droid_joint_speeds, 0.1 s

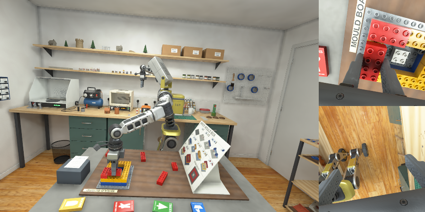R joints 9 126 20 105 -46 105 -156, 297 -358 1283, 0 0 -100, 0 -100 0, 110. L joints 61 90 -83 64 -80 70 -25, 304 662 910, 0 0 -100, 5 -100 0, 30. Torso joints 468. Base. Camera 118 1319 1379, -2 -98 -18, -100 1 7

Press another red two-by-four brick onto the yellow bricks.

[0.01, -0.01, 0.00, 0.01, 0.00, 0.01, 0.00, 0.00, -0.04, -0.04, -0.03, -0.05, 0.04, -0.06, -0.03, 1.00, 0.000, 0.000, 0.000, 0.00]
